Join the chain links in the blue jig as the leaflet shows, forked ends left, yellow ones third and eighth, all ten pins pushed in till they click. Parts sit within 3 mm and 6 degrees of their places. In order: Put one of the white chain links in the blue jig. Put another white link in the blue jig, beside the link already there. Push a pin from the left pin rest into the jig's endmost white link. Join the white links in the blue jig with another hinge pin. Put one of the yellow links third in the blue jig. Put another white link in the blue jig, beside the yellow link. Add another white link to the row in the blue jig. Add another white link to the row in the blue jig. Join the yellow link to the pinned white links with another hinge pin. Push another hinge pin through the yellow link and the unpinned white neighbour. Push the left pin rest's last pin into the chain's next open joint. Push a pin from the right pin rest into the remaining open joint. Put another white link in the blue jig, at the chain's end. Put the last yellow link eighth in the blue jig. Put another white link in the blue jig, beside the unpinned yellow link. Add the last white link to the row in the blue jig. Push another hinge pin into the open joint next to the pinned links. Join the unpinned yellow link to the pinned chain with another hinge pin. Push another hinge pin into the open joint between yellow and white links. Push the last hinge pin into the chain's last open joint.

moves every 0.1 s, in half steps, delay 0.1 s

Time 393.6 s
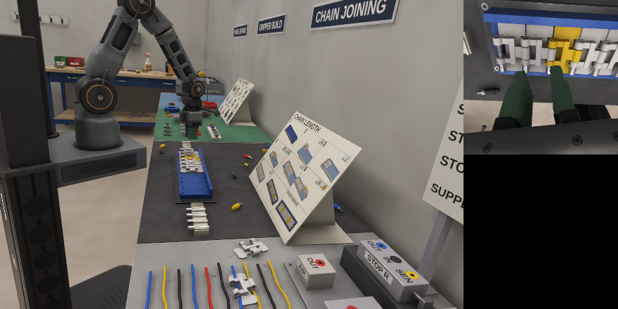C520 R468589548499600500548500412022e426473518

B554506577
B550505571
B544505561
B538504552
B530503539
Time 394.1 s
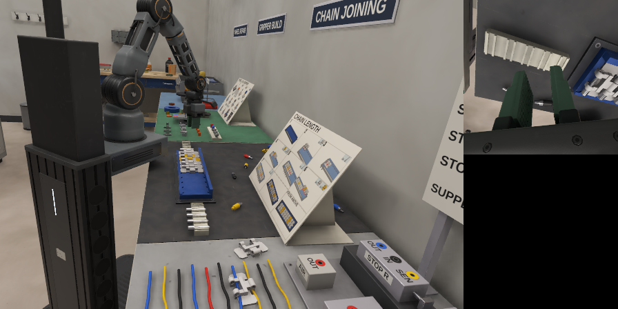C520 R462589588499600500570500428022e430473547

B521503523
R501498496 B511502511
hold
hold
hold
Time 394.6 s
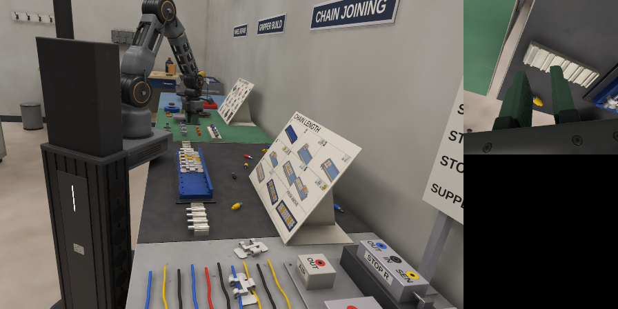C520 R460589598500600500574500433022e431473553

hold
R524502490500494500534 B500500500
R551504477500486500500
R579508469500478500500
R598510462500472500500
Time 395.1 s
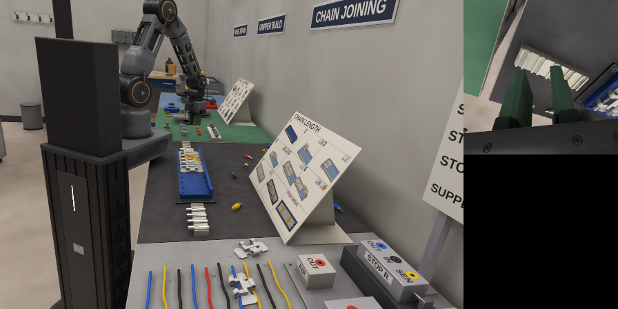C520 R467590595499600500578501438025e435474553

R609510456500470500500
R612510453499470499500
R612510453499468499500
R612510453500468497500
R612510453500468497500
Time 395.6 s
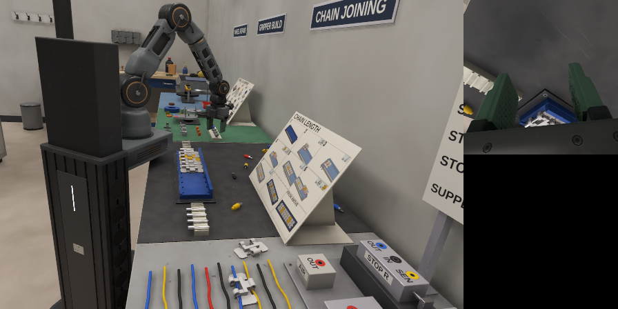C520 R496592583499600500593501462056e451480550

R612510453499468499500
R613512455499468499500
R613512455499470499500
R612512453500470500500
R612512453500468500500
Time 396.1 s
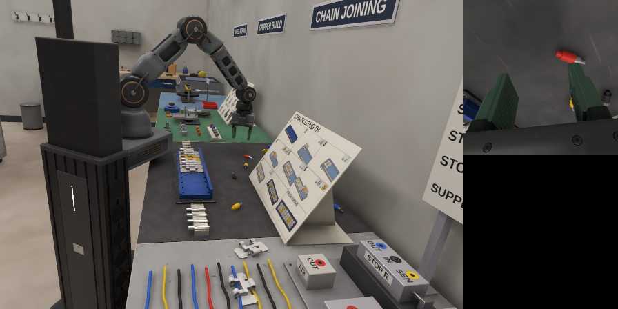C520 R525596570499600500600501490056e467491546

R613512455500468497500
R612512456500468497500
R607514457499470499500
R603516459499472499500
R578526467499478499500
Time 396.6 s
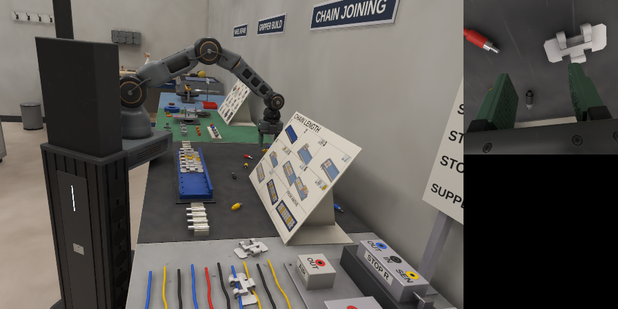C520 R554599557499600500598501519056e483512541

R547532482501486499500
R521522493
hold
R500500500499500499500
hold
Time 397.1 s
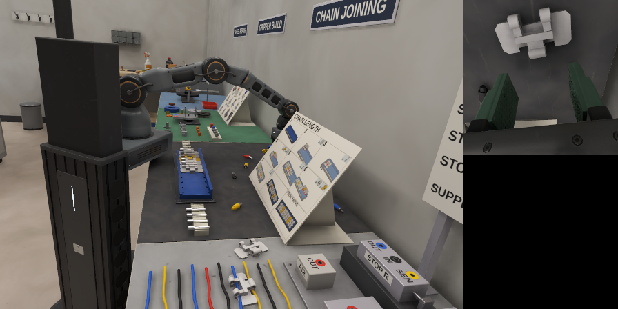C520 R563604553500600500596500527056e486520540

hold
R496508516
R490516533
R487530541
R489536537
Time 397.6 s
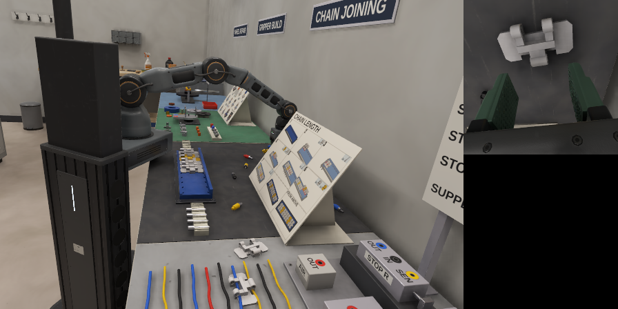C520 R562607558500600500596500528056e486522543

R493538524
R496534513500500500460
R499522504500500500460
R500510500500500500460
hold
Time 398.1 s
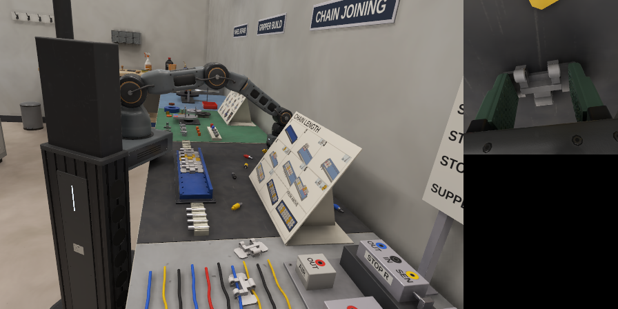C520 R560615563500600500596500527056e487526545

R500500500500500500460
R500500500500500500460
R500500500500500500490
R500500500500500500490
R500500500500500500490
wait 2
R499474499
R496448496
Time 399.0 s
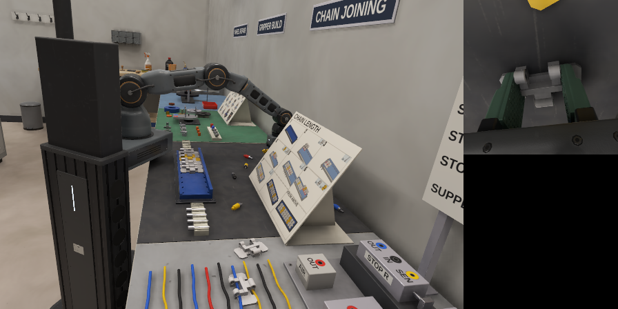C520 R560615562500600500596500527042e486525545

R482428484
R463428469
R441444446500502500500
R421470429
R411484422501502501500
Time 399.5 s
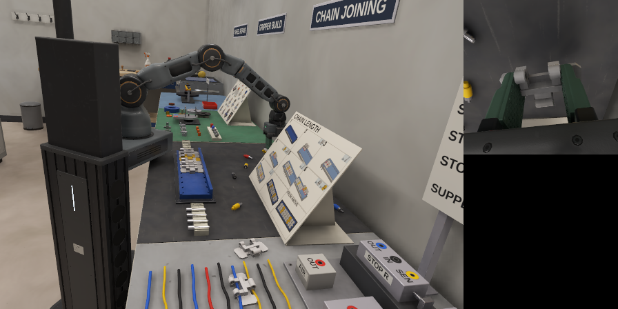C520 R548598552501600500596499527042e478502539

R408488419500502503500
R408488419499502501500
R408490419499502501500
R408492419
R411496419499502501500
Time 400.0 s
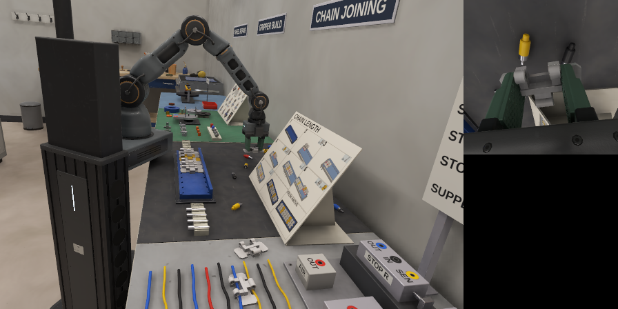C520 R526595533500600500597500525042e464484528

R409498418500504500500
R408500419
R408502419499502501500
R411504419499502501500
R411506419
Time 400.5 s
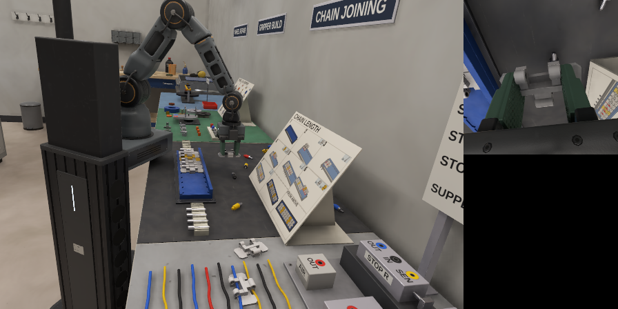C520 R502595512501600500597499523042e451475519

R408508419499502501500
R409510421499502501500
R418512427499502501500
R439522445
R465532468
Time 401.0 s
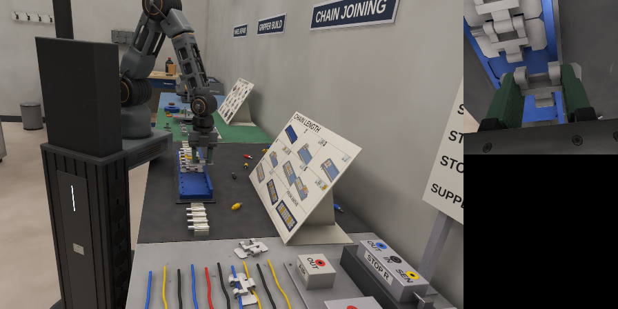C520 R479598493501600500598499521042e443473510

R486526486
hold
R500500500500502500500
hold
R501500499
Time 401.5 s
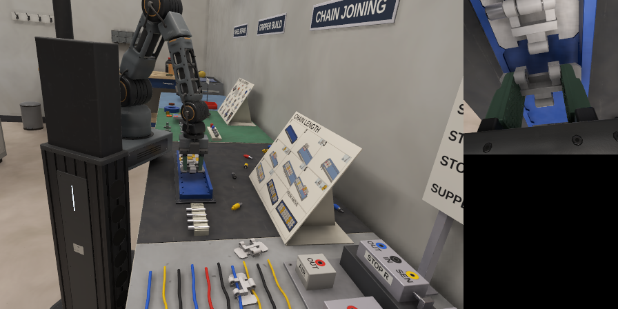C520 R475602490500600500598500520041e445474508

R501502499
R500514500
R501526501
R504524501
R507514501
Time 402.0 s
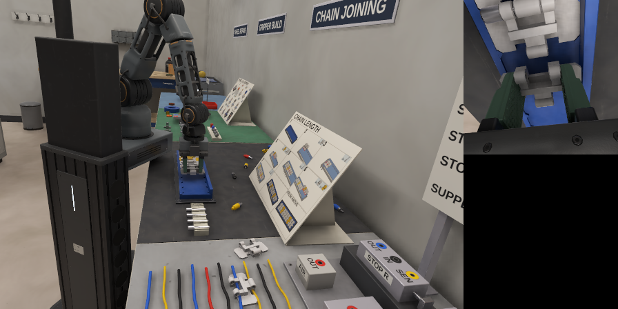C520 R476605490500600500598500520041e449477506

R503508508
R501508513
R500508514
R500508514
R500508514
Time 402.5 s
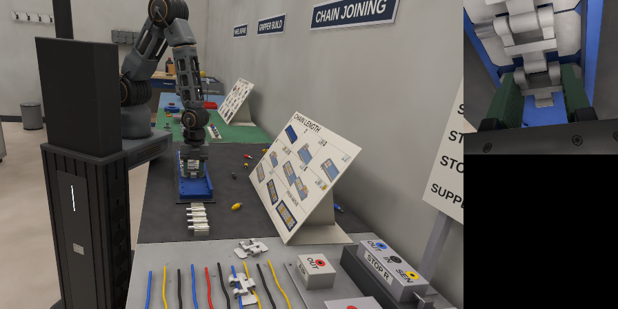C520 R476607492500600500598500520042e450477506

R500508514
hold
hold
hold
hold
